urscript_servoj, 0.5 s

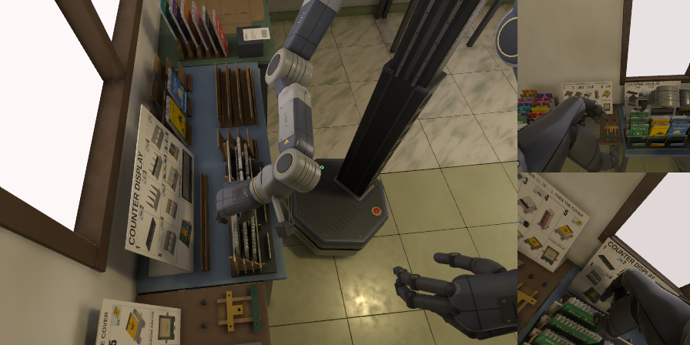R joints -16 55 -39 48 -12 -89 83, 637 -18 1051, 9 -7 -99, 76 -64 12, 11, tips 14 29 124, 15 65 126, 6 43 73, -10 41 63, -22 39 59. L joints 59 68 -43 73 94 -92 -3, 531 309 1286, -13 -55 -83, -93 34 -9, 57, tips 15 -11 124, 24 -82 125, 6 -83 125, -10 -40 66, -22 -39 60. Torso joints 769. Base. Camera 768 221 1750, -33 -36 -87, -72 69 -1
servoj([-0.2733, 0.9557, -0.6889, 0.8377, -0.2100, -1.5521, 1.4426]) # right
rq_move(226) # right
set_thumb([0.014, 0.029, 0.124]) # right
set_index([0.015, 0.065, 0.126]) # right
set_middle([0.006, 0.043, 0.073]) # right
set_ring([-0.010, 0.041, 0.063]) # right
set_little([-0.022, 0.039, 0.059]) # right
servoj([1.0302, 1.1913, -0.7422, 1.2826, 1.6338, -1.5972, -0.0602]) # left
rq_move(105) # left
set_thumb([0.015, -0.011, 0.124]) # left
set_index([0.024, -0.082, 0.125]) # left
set_middle([0.006, -0.083, 0.125]) # left
set_ring([-0.010, -0.040, 0.066]) # left
set_little([-0.022, -0.039, 0.060]) # left
set_torso([0.769])
set_base([0.000, 0.000, 0.0000])

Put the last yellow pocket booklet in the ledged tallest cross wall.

servoj([0.0042, 0.8145, -0.7078, 1.2529, -0.2059, -1.6907, 1.2359]) # right
rq_move(225) # right
set_thumb([0.015, 0.028, 0.124]) # right
set_middle([0.006, 0.044, 0.074]) # right
set_ring([-0.010, 0.040, 0.066]) # right
set_little([-0.021, 0.039, 0.059]) # right
servoj([1.0305, 1.1905, -0.7425, 1.2827, 1.6335, -1.5969, -0.0610]) # left
set_little([-0.021, -0.039, 0.060]) # left
set_base([0.000, 0.000, 0.0002])
